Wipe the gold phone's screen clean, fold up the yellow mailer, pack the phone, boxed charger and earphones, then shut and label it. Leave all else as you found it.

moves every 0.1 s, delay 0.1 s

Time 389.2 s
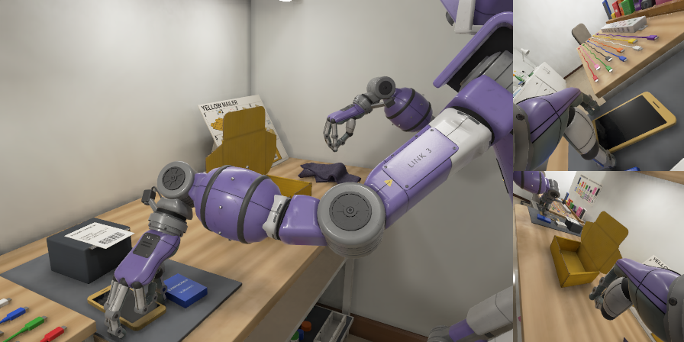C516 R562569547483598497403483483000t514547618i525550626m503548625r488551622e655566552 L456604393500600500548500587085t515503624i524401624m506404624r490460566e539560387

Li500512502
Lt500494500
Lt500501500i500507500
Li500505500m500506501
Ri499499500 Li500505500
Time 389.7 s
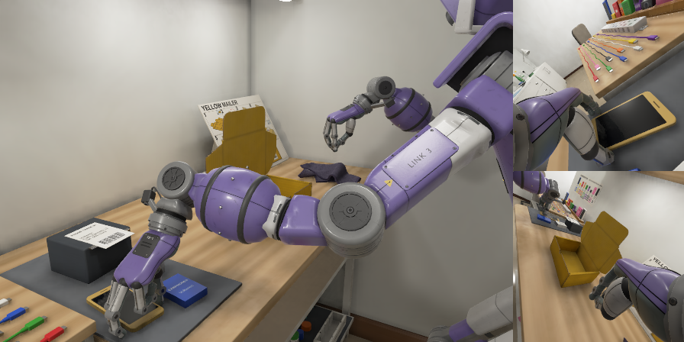C516 R562569547483598497403483483000t514547618i525550626m503548625r488551622e655566552 L455604392499600500548500587075t515499624i524412625m506406625r490460566e539560387

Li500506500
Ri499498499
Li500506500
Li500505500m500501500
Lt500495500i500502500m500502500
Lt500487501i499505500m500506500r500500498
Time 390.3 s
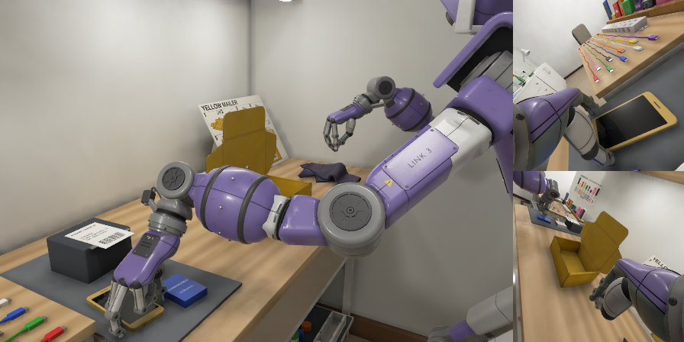C516 R562569547483598497403483483000t514546618i524548625m503548625r488551622e655566552 L455604392499600500548501588073t515500624i524418625m507406625r490460566e539560387

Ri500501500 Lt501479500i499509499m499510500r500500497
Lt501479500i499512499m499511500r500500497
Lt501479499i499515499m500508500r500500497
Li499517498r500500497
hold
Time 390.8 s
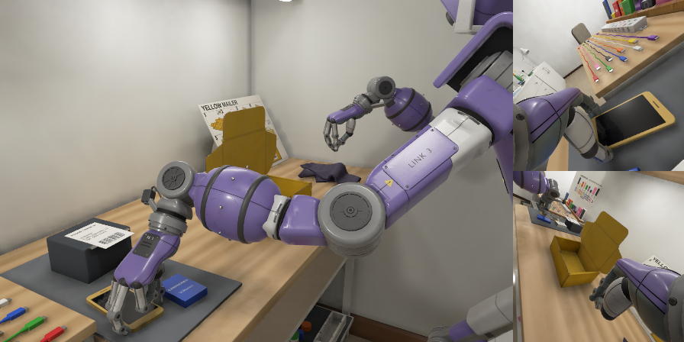C516 R562569547483598497403483483000t514546618i524548625m503548625r488551622e655566552 L456604392500600500548500588064t515494625i524417625m506413625r490460562e539560387

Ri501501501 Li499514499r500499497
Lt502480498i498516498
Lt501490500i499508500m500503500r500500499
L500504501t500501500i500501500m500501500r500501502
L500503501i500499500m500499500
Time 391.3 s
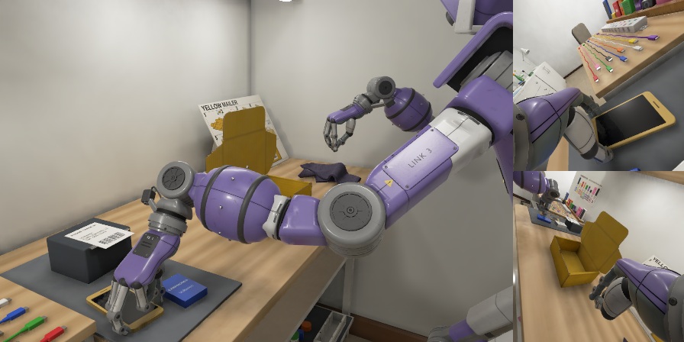C516 R562569547483598497403483483000t514546618i525550626m503548625r488551622e655566552 L456604392499600500548500588064t515495625i524417625m506413625r490459559e539560387

Rt495485503i500502501m500502501 Lt500501500i500498500m500498500
Rt495487503 L500502501t500501500i500497500m500497500
Rt495489503i499501500 L500501501t500502500i500496500m500496500
Rt499496502i498499500 L497497502t500508500i500486500m500490500r500500502
Rt501499502m501500500 L492491506500502500500t500507500i500485500m500490501r500500503
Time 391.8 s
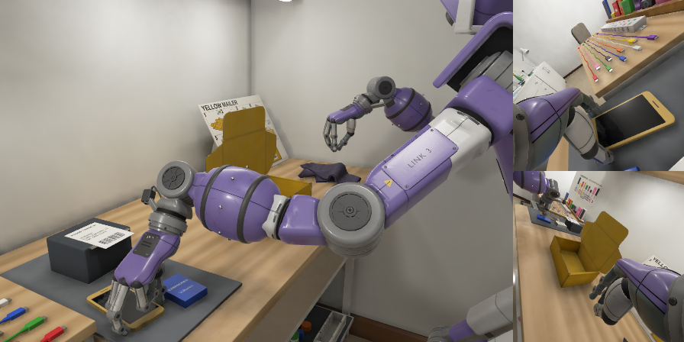C516 R562569547483598497403483483002t509534621i524551626m503550626r488551622e655566552 L455604393500600501548499588071t514498625i524414625m506410624r490460561e539560387

Rt503500502i498500500 L487489511500505500500t501503500i500491500m500495501r500500504
Rt503501501i499499500 L483494515500509500500i500499500r500500503
Rt503503501 L483500514500509500500i500502500m500502500r500500502
Ri499499500 L487505510500507500500i500502500
Rt502503501 L492508507
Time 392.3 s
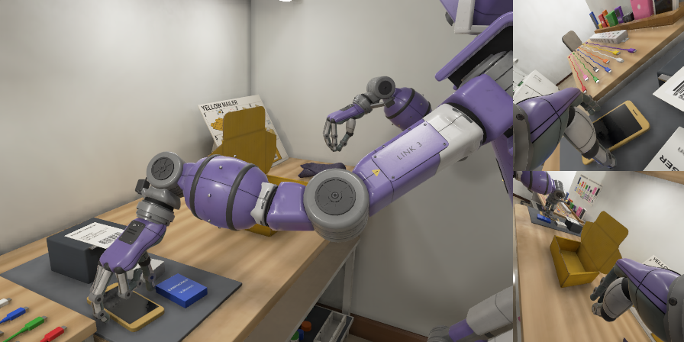C516 R562569547483598497403483483001t512535623i522550626m504550626r488551622e655565552 L448601399501600501558499581084t515503625i524403625m506403625r490460565e534557393

Rt501503500 L497510503
Rt501504500 L500509500
Rt501504500
L501505500501501500500
Rt501504501
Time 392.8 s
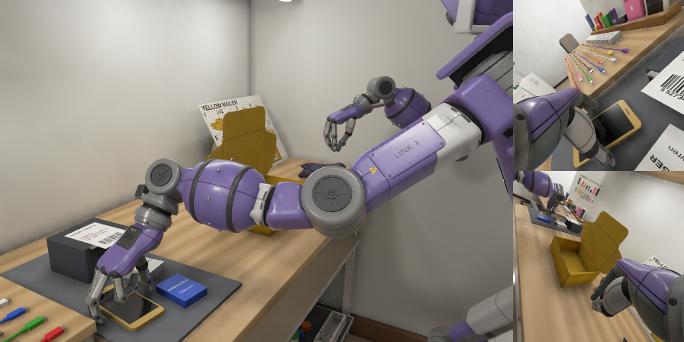C516 R562569547483598497403483483000t514539624i522551626m504550626r488551622e655565552 L446604400500600500560500580084t515503625i524404625m506404625r490460566e534556395

Rt502505498i499496498m500498498 L501504500501500499500
Rt503520491i498488494m500494496 Lt500496500i500505500m500506501
Rt503520491
Rt503516494i499490496m501496498 Li500505500
Rt502505498i500495499m501499500 Lt499496500i500505500
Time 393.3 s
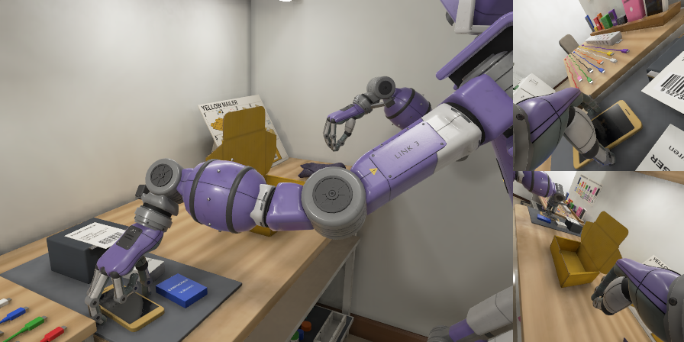C516 R562569547483598497403483483000t513544623i520550625m503549624r488551622e655566552 L446604400499600500561501580078t516499625i524408625m506405625r490460566e534557395

Rt501500500i501498500m500500501 Li500506500
Lt500496500i500506500m500501501
Lt500496500i500505500
Rm500500499 Lt500496500i500505500
Lt500499500i499500500
L501505500t500494500i499504500m500505500
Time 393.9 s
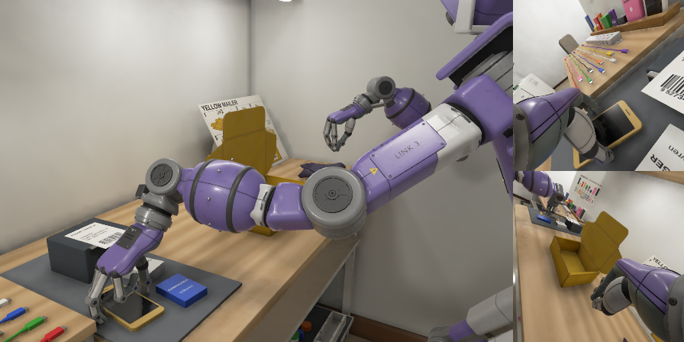C516 R562569547483598497403483483000t514541624i522550626m504550625r488551622e655566552 L446604400499600500561500580071t515496625i524415625m506405625r490460566e534557395

Lt501485500i499507500m500508500r500500497
Lt501479499i500511500m500512500
Lm500509500r500500497
Lt501479498i499515499m500507500r500500497
Lt501479498i499517498
Lr500500497
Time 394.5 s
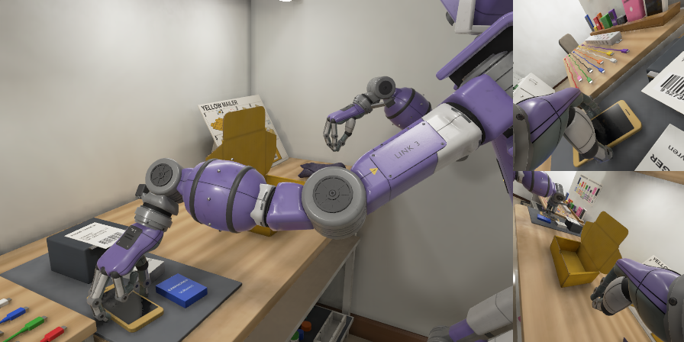C516 R562569547483598497403483483000t514541624i522550626m504550625r488551622e655566552 L446604400499600500561500580063t515492625i524415626m506413625r490460562e534557395

hold
L501502500t502479498r500499497
L501496500
L502486501
L503475501r500499499
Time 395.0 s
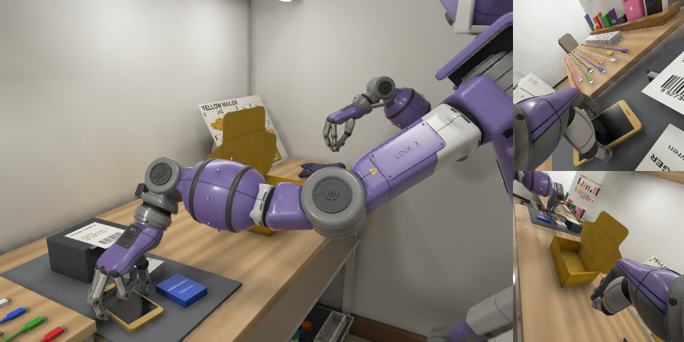C516 R562569547483598497403483483000t514541624i522550626m504550625r488551622e655566552 L447603400500600501560499580063t514492624i525415625m506413625r490459557e534556395

L504469500
L505465500
L504472501t503479498r500499499
Rt501503499 L502487500
Le498496498
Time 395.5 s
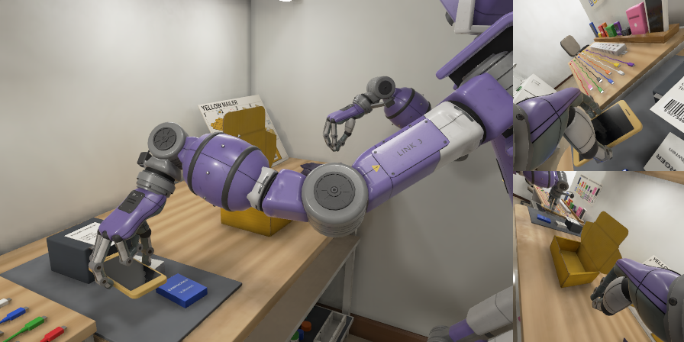C516 R562569547483598497403483483000t514541624i522550626m504550625r488551622e655565552 L449588401500600501561499580063t514492625i525415625m506413625r490458556e533554391

Ri499497499
hold
hold
L511492514
Ri500498499 L522484527
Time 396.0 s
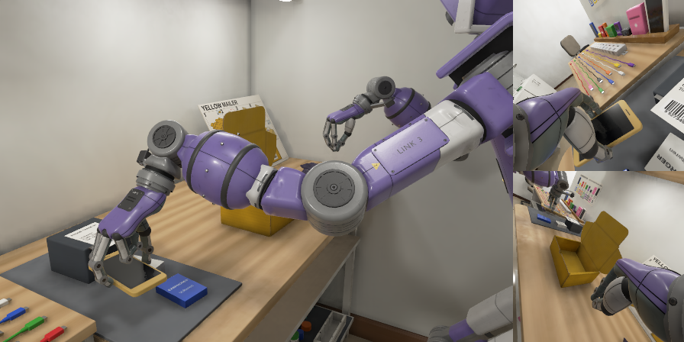C516 R562569547483598497403483483000t514541624i521550626m504550625r488551622e655565552 L449587401500600501560499580063t515492625i525415625m506413625r490457556e533553391

L527482534
Rt501503499 L526486534500501499500
Rt501503499 L522491531500509499500t504479498
L518495528500518500500
L519497530500522500500e506506492
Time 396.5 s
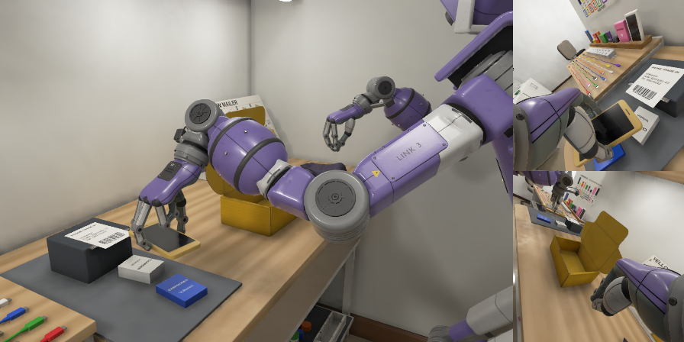C516 R562569547483598497403483483000t513540624i521548625m504550625r488551622e655565552 L462580418500600501568500573063t516492625i525415625m506414625r490457556e535557393

Ri500501500 L523496536500522499500e504505495
L524496539500523499500
L525496540500523499500
Rt501503499 L526496542501523499500
L527497544501523500500
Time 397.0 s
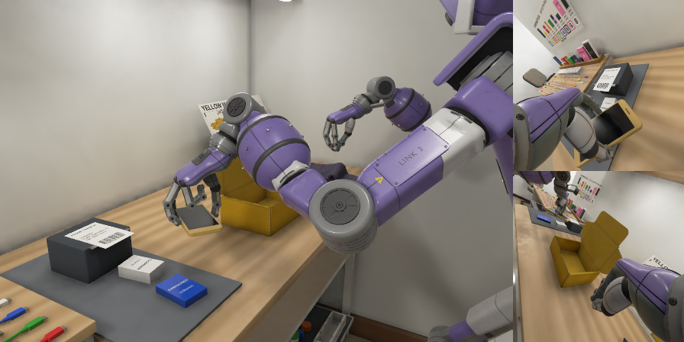C516 R562569547483598497403483483000t513540624i521548625m504550625r488551622e655566552 L474578439501600500592500539063t516492625i525415625m506414625r490457556e537561392

L527497546500522500500
L528498548500522499500
L527498548501520499500e499502519
Ri501502500 L526499549501518500500t501478498e499501522
L526500550500517500500e500502527
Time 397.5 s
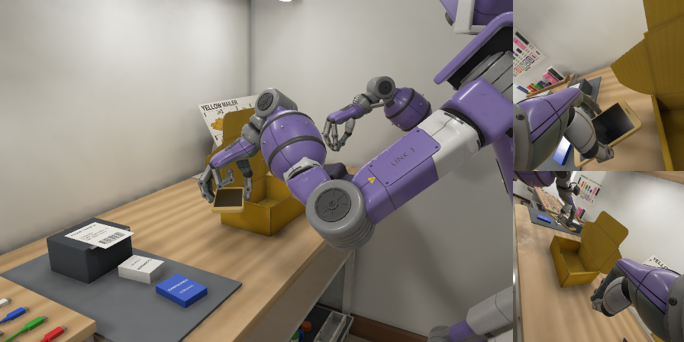C516 R562569547483598497403483483000t513540624i521548625m504550625r488551622e655566552 L489577464501600500600499499063t516492625i525415625m506414625r490457556e538564400

L526501549500516500500e501502529
L526500549501515500500e501501530
L526500549501515500500e502500531
L525500548500515500500e503498531
L526500549500515500500e504497532
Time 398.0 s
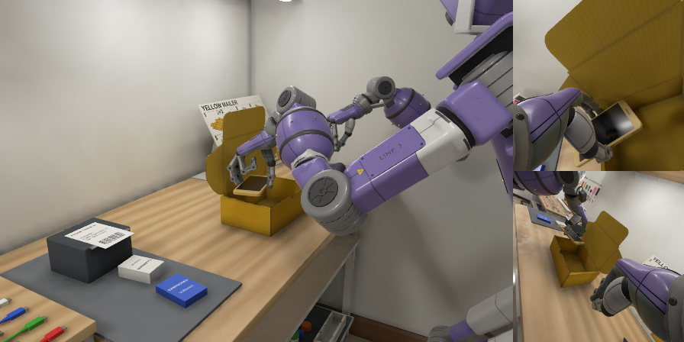C516 R562569547483599497403483483000t513540624i522548625m504550625r488551622e655566552 L503578491501600500595499470063t515492625i525415625m506414625r490457556e538564416

L525501547501516499500e505497529
L523504542501516500500e501493522
L518516533501511500500e500494513
L511529521500504500500e504503505
L505539510
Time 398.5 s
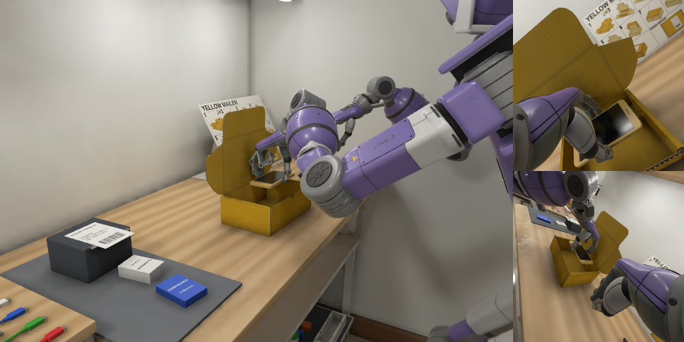C516 R562569547483598497403483483000t513540624i522548625m504550625r488551622e655565552 L514583513501600499585499448063t515492625i525415625m506414625r490457556e539561430

L501542502501500500500
L500538499
L500532498
L500523499
L499515500
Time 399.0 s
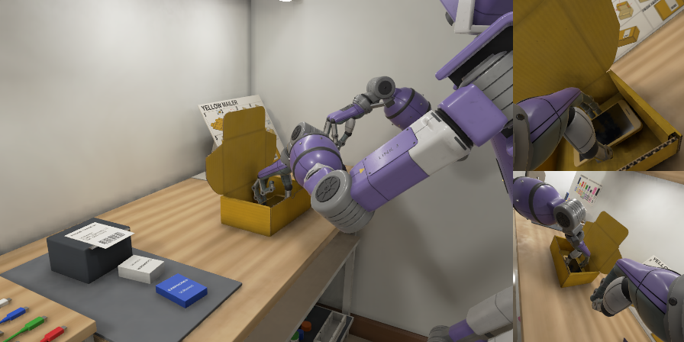C516 R562569547483598497403483483000t513540624i522548625m504550625r488551622e655565552 L515603515501600500585499447063t515492625i525415625m506414625r490457556e544568428

L500507500
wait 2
Rt500502498
L500502499t502484499i498513499m500503500
Lt501495500i499504500m500501500
Rt501503499 Lt500501500i500499500m500499500
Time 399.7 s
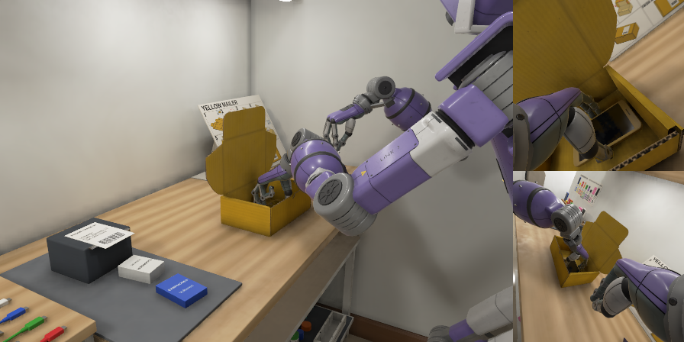C516 R562569547483598497403483483000t513539623i522548625m504550625r488551622e655565552 L515605515500600500585500447063t515492625i524415625m506414625r490457556e545569428

Lt500501500
Lt500502500i500498500m500498500
Lt500502500i500498500m500497500
Lt500504500i500496500m500494500
Lt500504500i500495500m500494500
Lt500504500m500494501
Lt500501500
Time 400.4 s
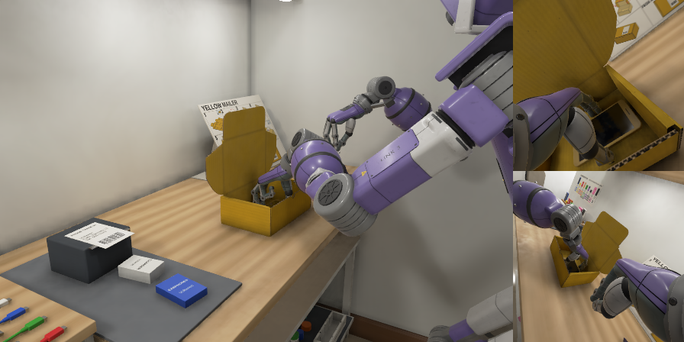C516 R562569547483598497403483483000t513539623i522548625m504550625r488551622e655565552 L515605515500600500585500447074t515498625i524410625m506408624r490457556e545569427

Rt501503500
Lt500499500i500501500
Lm500496500
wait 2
Rt501503499 L500479500t500505500i500493500m500490500r500502504
L500455500t500510499i500489500m500484500r500503506e487484506
L499444499m500492500r500502508
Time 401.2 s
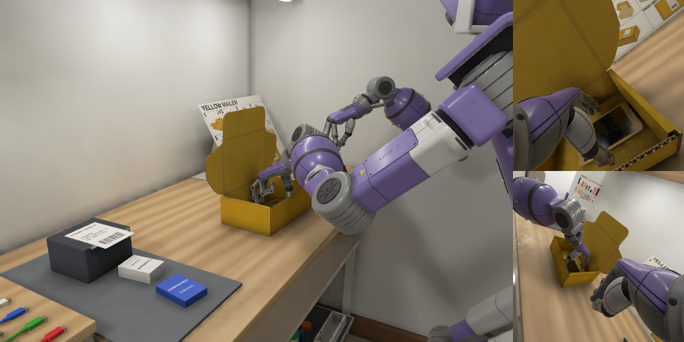C516 R562569547483598497403483483000t513540623i522548625m504550625r488551622e655566552 L515599515500600500585500447084t515501625i524405625m506401625r490459558e545569428

L497447494t500505500m500499500
L490462479t500502500m500504500r500500504
L481479462499501499500i499500500
L477492454
L475498452500501500500e491498454
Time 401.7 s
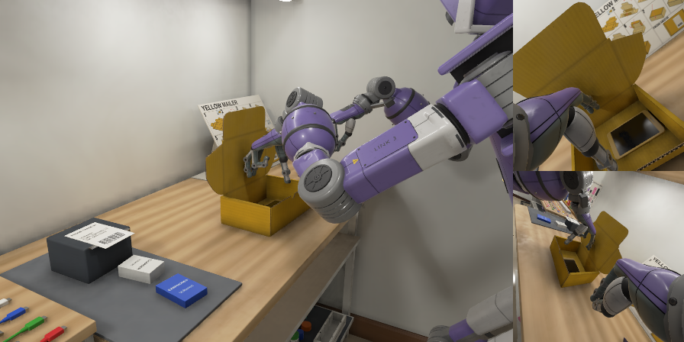C516 R562569547483598497403483483000t513540623i522548625m504550625r488551622e655565552 L510579503501600500585499447096t515508624i524398625m506398625r490460566e537561424

L475500452500501500500
L475500451500501500500
Rt501503499 L475500451500502500500
Ri500501500 L475500450
L475500451
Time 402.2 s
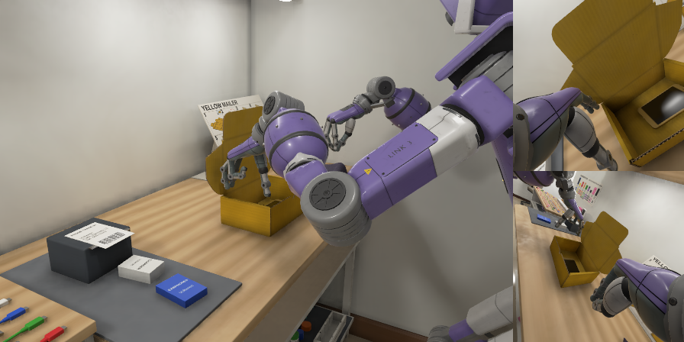C516 R562569547483598496403483483000t513540623i522548625m504550625r488551622e655566552 L496579476501600500583500444096t515509624i523398625m506398625r490460566e535560398

L476501452500501500500
L476502451
L477502450500501500500
L478502448500502500500e510481460
L480503449e511479463
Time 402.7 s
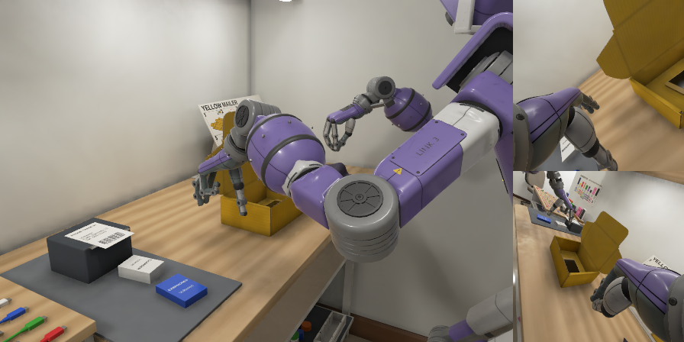C516 R562569547483598496403483483000t513540623i522548625m504550625r488551622e655566552 L484579449500600500582500442096t515509624i523398625m506398625r490460566e540554375

L482504449500501499500
Ri500502500 L482505448499501500500
L482506448499502500500
L483508452500502500500
L483522461
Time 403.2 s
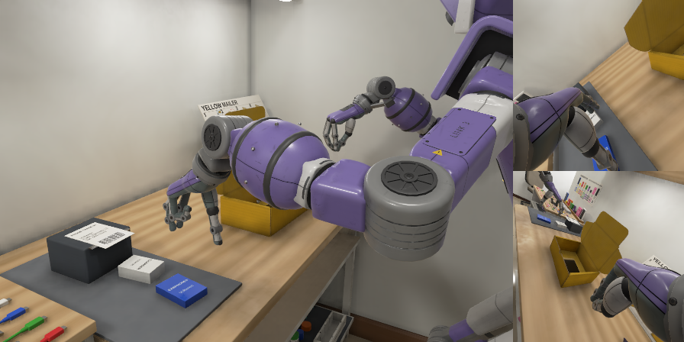C516 R562569547483598497403483483000t513539623i521548625m504550625r488551622e655566552 L474582421501600500580499440096t515509624i523398625m506398625r490460566e547543358

L485535474
L492526489
L497510497
hold
hold
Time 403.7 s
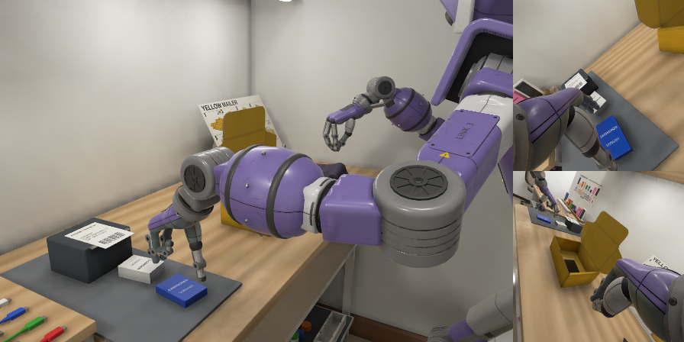C516 R562569547483598497403483483000t513539623i521548625m504550625r488551622e655565552 L469592411501600500579499439096t515509624i523398625m506398625r490460566e549544355

Rt501503499 L501510501
L501521500
L501524500
L500519500
L500515500
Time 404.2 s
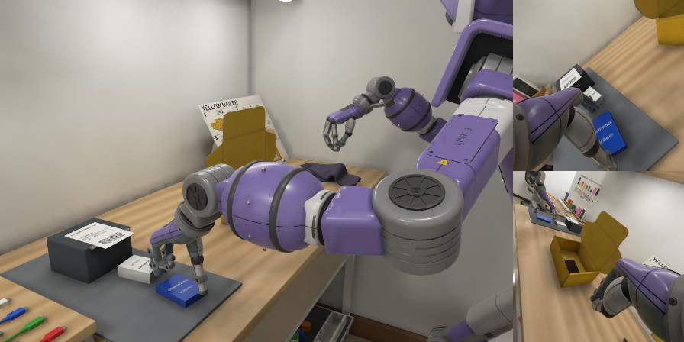C516 R562569547483598497403483483000t513539623i521548625m504550625r488551622e655565552 L469600411501600500580499439096t515509624i523398625m506398625r490460566e550547357

L500511500
L501506500
hold
Ri501502500
hold
Lt500496500i500504500m500504500
Lt500493500i500506500m500506500
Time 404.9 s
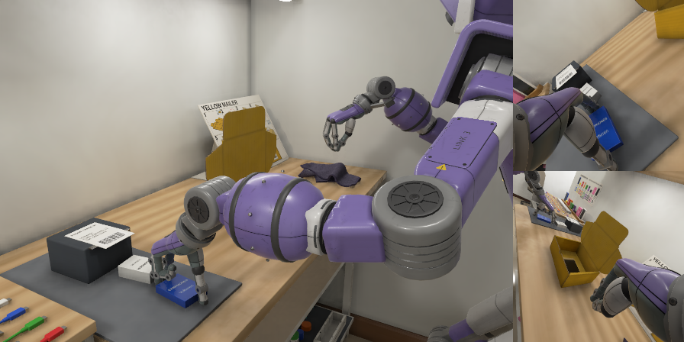C516 R562569547483598497403483483000t513539623i522548625m504550625r488551622e655565552 L469604411501600500580499439096t515508624i523398625m506398625r490460566e550549357

Li500505500m500506500
Lt500494500i500505500m500506501
Lt500494500i500505500m500506500
Lt500493500i500505500m500506500
L500501500t500498500i501500500m500505500
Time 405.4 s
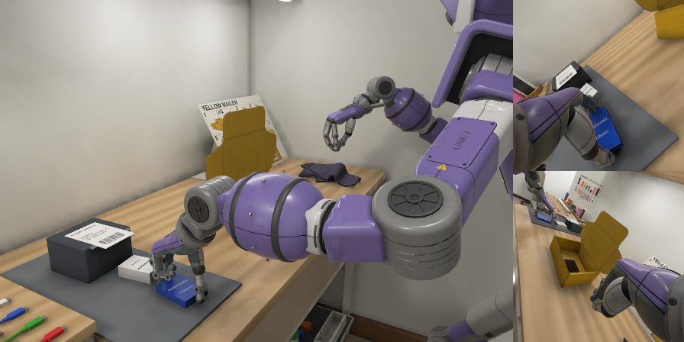C516 R562569547483598497403483483000t513540623i522548625m504550625r488551622e655565552 L469604411501600500580499439078t515499624i523407625m506406625r490460566e550549357

Lt500494501i500502501m500502501
Lt500488501i500505501m500504501r500499498
Lt500482501i499508501m500507500r500500497
Lt500483500i499508500r500500497
Lr500500497
Lm500508500r500500497
Lt501485500
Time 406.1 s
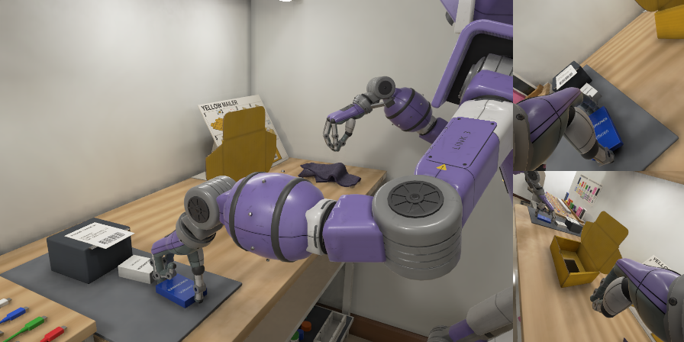C516 R562569547483598497403483483000t513540623i522548625m504550625r488551622e655565552 L469604411500600500580500439075t515497625i523407625m506407625r490460562e550549357

Lr500499497
L500500500
L500495500
L500487501i500508501r500499498
L501477503
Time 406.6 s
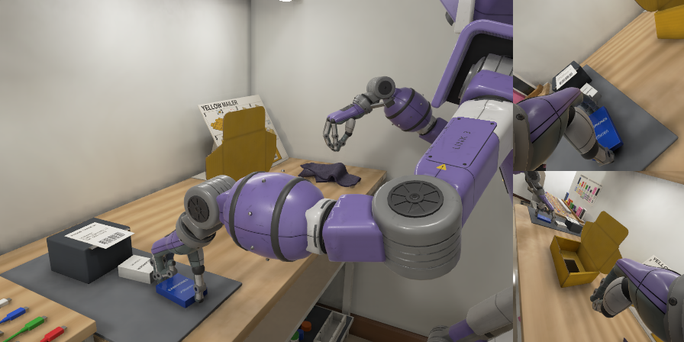C516 R562569547483598497403483483000t513540623i522548625m504550625r488551622e655565552 L469603411501600500580499439075t515497625i523407625m506407625r490459558e550549357

L502470504
L503466505r500499499
L504467505
L502480503
hold
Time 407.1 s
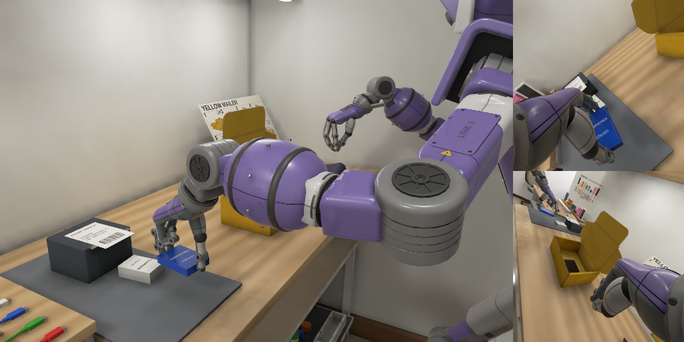C516 R562569547483598497403483483000t513540623i522548625m504550625r488551622e655565552 L471588413501600500580499439075t515497625i524407626m506407625r490457556e549542355

hold
hold
hold
hold
L509494521500499500500
L517488542500498500500
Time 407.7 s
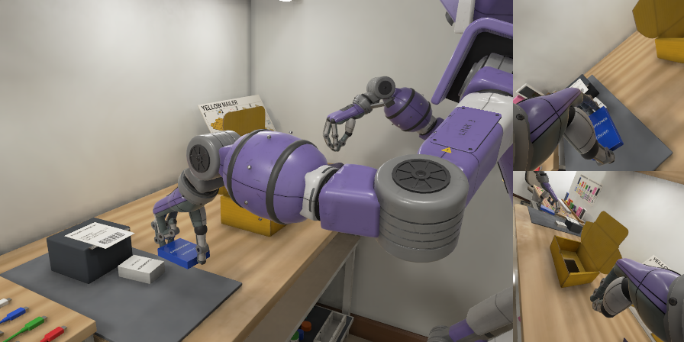C516 R562569547483598497403483483000t513540623i522548625m504550625r488551622e655565552 L471586414501600500580499439075t515497625i524407626m506407625r490457556e549542355

L519486549500497500500
L519487550500497500500
L520489550500498500500
L520491550500498500500
L520493549
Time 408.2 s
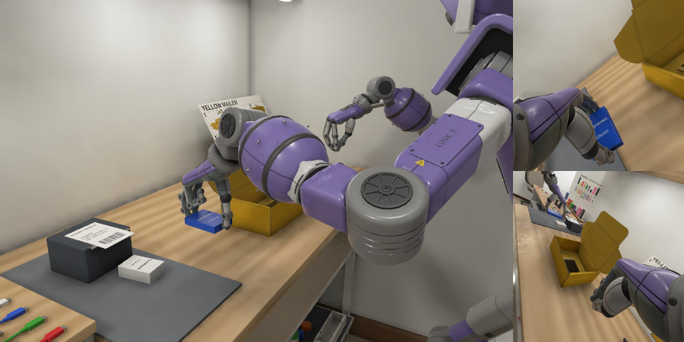C516 R562569547483599497403483483000t513540623i522548625m504550625r488551622e655565552 L480580439501600500582499443075t515497625i524407626m506407625r490457556e543549366

L520495550500499500500
L520498549500499500500
L520500550500499500500
L521500551500499500500
L520500549
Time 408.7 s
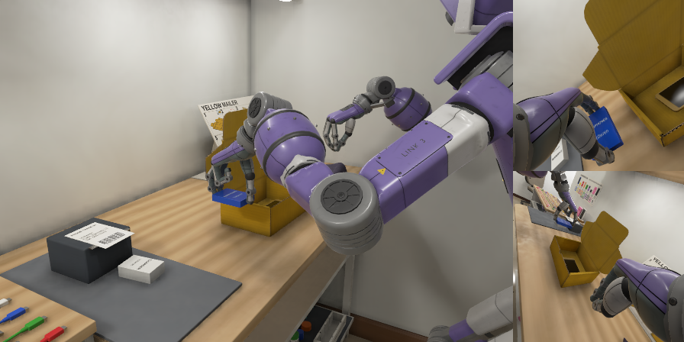C516 R562569547483599497403483483000t513540623i522548625m504550625r488551622e655565552 L491578466501600499584499445075t515497625i524407626m506407625r490457556e536557388

L520501550501499500500
L519504548e499504542
Ri500502500 L515517536e503506528
L509531521500500500500e509511513
L504541509e512515501
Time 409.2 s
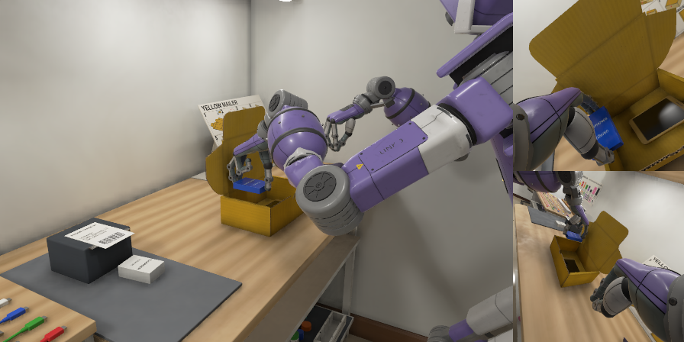C516 R562569547483599497403483483000t513540623i522548625m504550625r488551622e655565552 L501581491501600500585499447075t515497625i524407626m506407625r490457556e535561409

L501542502e512515495
L501538500e511513494
L500529500e508509496
L500522499
L500516499
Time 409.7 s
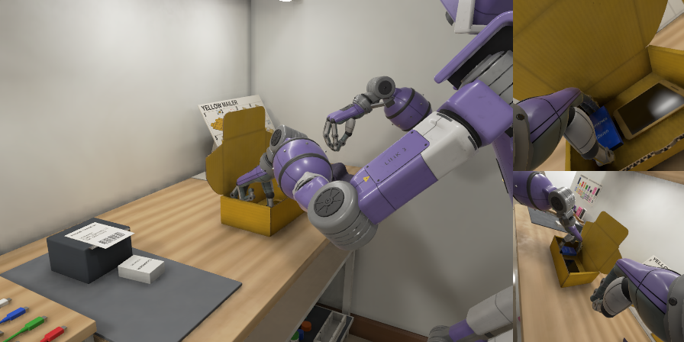C516 R562569547483598497403483483000t513540623i522548625m504550625r488551622e655565552 L502601494501600500585499447075t515497625i524407626m506407625r490457556e541568409

hold
L500502500
hold
hold
Lt501492500i499504500m500504500
Lt500501500i500501500m500501500
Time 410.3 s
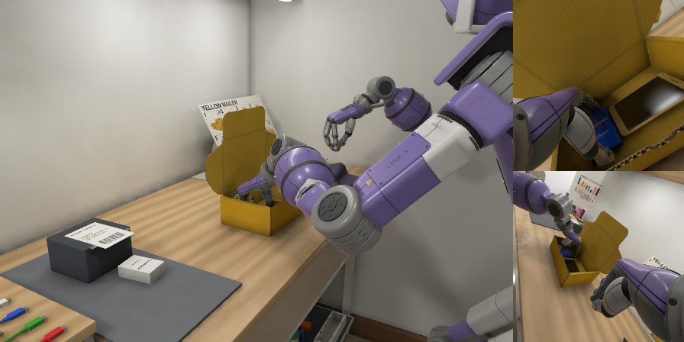C516 R562569547483598497403483483000t513540623i522548625m504550625r488551622e655565552 L502605494501600500585499447075t515497625i524407626m506407625r490457556e542569408

Li500499500m500499500
Lt500501500i500498500m500498500
Lt500501500i500497500m500497500
Lt500502500i500497500m500496500
Lt500506500i500496500m500493500r500502503
Lm500493500r500503505
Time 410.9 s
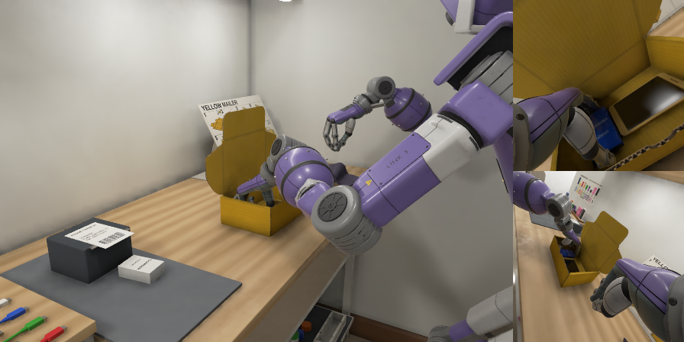C516 R562569547483598497403483483000t513540623i522548625m504550625r488551622e655565552 L502605494501600500585499447082t515501624i524403625m506405625r490457556e542569408

Lt500503500m500494500r500502509
Lm500496500r500501508
Lr500500508
Lr500500506
Lm501500500
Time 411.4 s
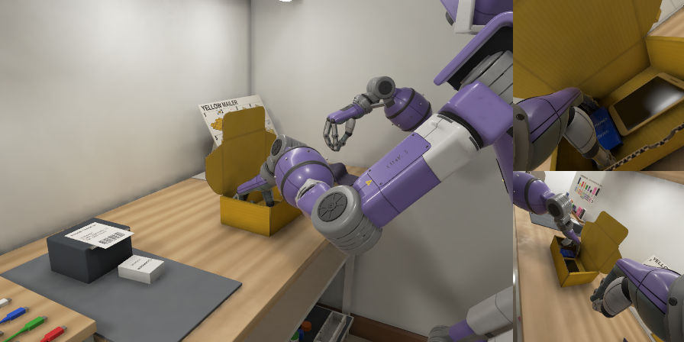C516 R562569547483598497403483483000t513540623i522548625m504550625r488551622e655565552 L502605494501600500585499447091t515506624i524401625m506398625r490460568e542569408

Lm501501500
Lr500500502
L500488500m500502500r500500501
L500467500m500502500
L499451499m500502500
L499448498r500499496
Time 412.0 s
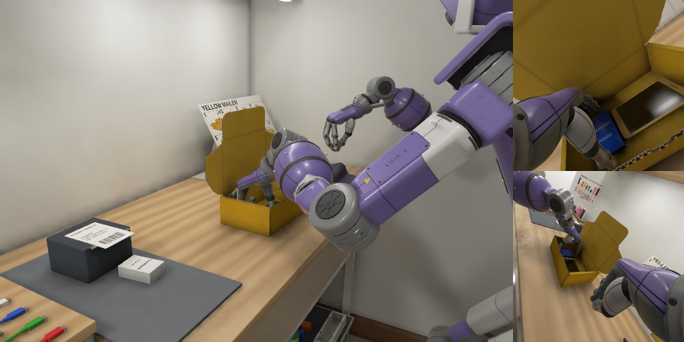C516 R562569547483598497403483483000t513540623i522548625m504550625r488551622e655565552 L502598493501600500585499447090t515505624i524401625m507399625r490460571e540567409

L496455492500496500500r500499495
L492471483500489500500r500500496e491488497
L487485473499484500500
L483495466499480499500
L481498461500478499500
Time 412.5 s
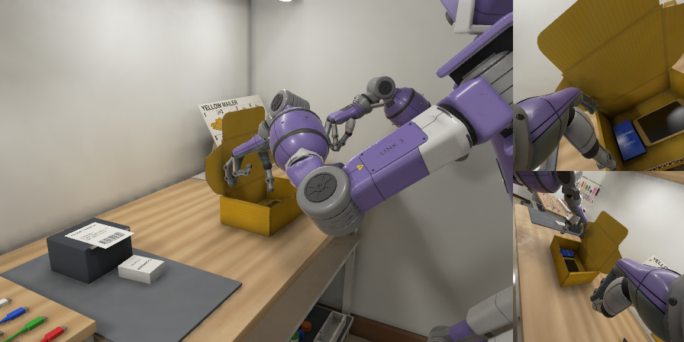C516 R562569547483598497403483483000t513540623i522548625m504550625r488551622e655565552 L499579486500600500591500460090t515505624i524401625m507400625r490460566e535561408

L480500460500477500500
L480500461499477500500
L481500462499478500500
L479500462500477500500e499496486
L478500463500477500500
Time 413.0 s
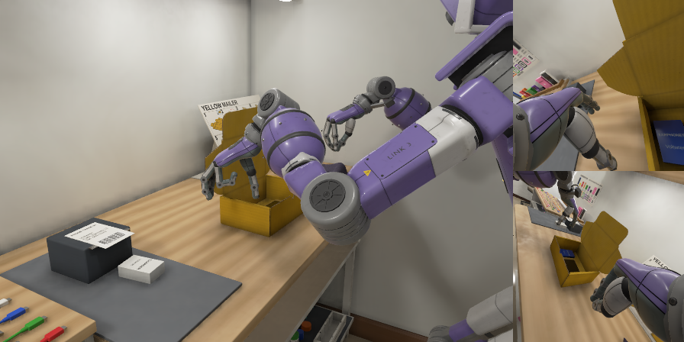C516 R562569547483598497403483483000t513540623i522548625m504550625r488551622e655565552 L488578465501600501600499501090t515505624i524401625m507400625r490460566e536561400

L477501465500478501500
L476502468501478501500
L474502469501477501500
L473502471502478502500
L472503472502478502500
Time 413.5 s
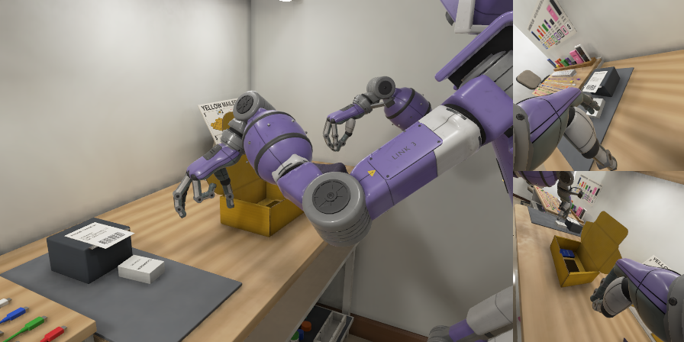C516 R562569547483598497403483483000t513540623i522548625m504550625r488551622e655565552 L475579446500600503590499543090t515505624i524401625m507400625r490460566e535559396

L472504473502478502500
L472503474502478502500e493492506
L473503474502477502500e492490507
L475503476502478503500
L479505482501481502500
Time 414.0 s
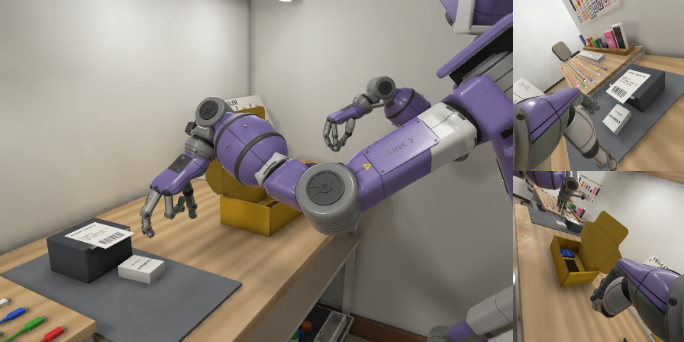C516 R562569547483598497403483483000t513540623i522548625m504550625r488551622e655566552 L460580431495600506564498577090t515505624i524401625m507400625r490460566e532555399

L479514491501486501500
L475528500500493501500
L479529504
L490515503
hold
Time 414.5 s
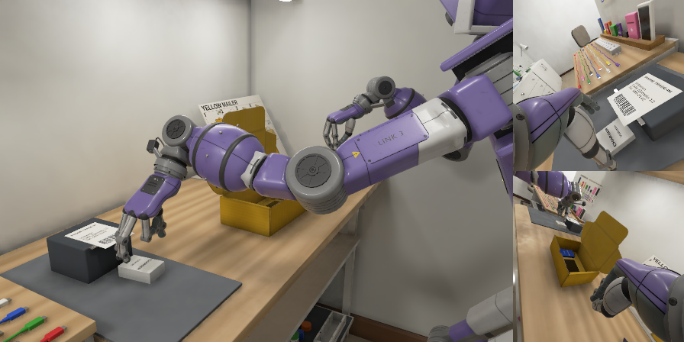C516 R562569547483599497403483483000t513540623i522548625m504550625r488551622e655566552 L448590426493600506546498589090t515505624i524401625m507400625r490460566e529551409

hold
hold
hold
hold
L499500501
L498500501
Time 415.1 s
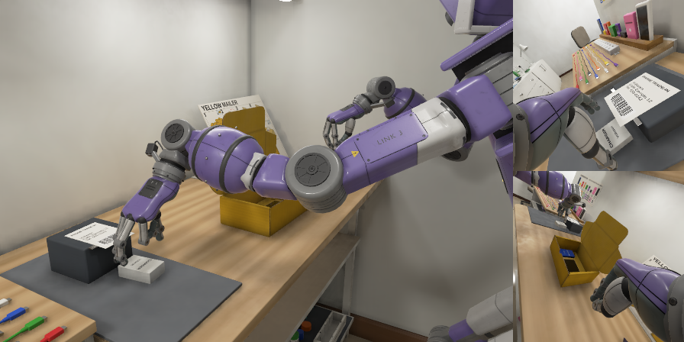C516 R562569547483598497403483483000t513540623i522548625m504550625r488551622e655566552 L447591427492599506547499588090t515505624i524401625m507400625r490460566e529551409

hold
hold
hold
L500510500t500494500i500505500m500506500
L499520500t500489500i500511500m500512500
